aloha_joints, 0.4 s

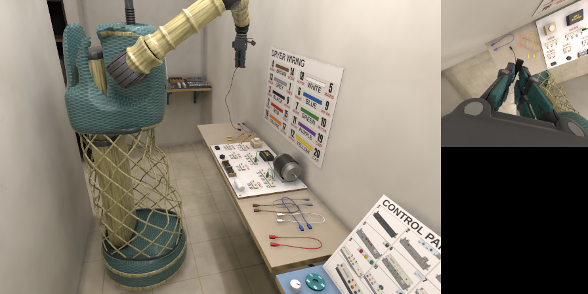R joints 127 -2 71 91 128 73 105, 599 289 1294, 1 0 -100, -42 -91 0, 11. Torso joints 795. Base. Camera 442 -1426 1589, 3 89 -45, 100 -2 3
[2.215, -0.042, 1.234, 1.581, 2.238, 1.269, 1.837, 0.10, 0.795, 0.000, 0.000, 0.000]

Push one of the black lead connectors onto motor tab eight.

[2.346, 0.007, 1.258, 1.616, 2.358, 1.327, 2.069, 0.09, 0.795, 0.000, 0.000, 0.000]
